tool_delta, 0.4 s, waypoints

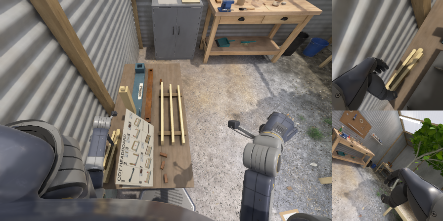R 384 449 232, 42 83 37, 62 -56 55, 31, tips 15 24 124, 24 70 125, 7 70 126, -10 40 66, -22 39 59. L -352 754 274, 17 96 -24, 93 -23 -30, 72, tips 15 -3 125, 21 -90 126, 4 -90 125, -12 -91 122, -27 -89 109. Base. Camera 1659, 0 83 55, 100 0 0

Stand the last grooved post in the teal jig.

R500500500500500500501t500501501i500500501m500500500r500500500l500500500 L500447618491507476500t500500500i500500500m500500500r500500500l499497499 B500500500
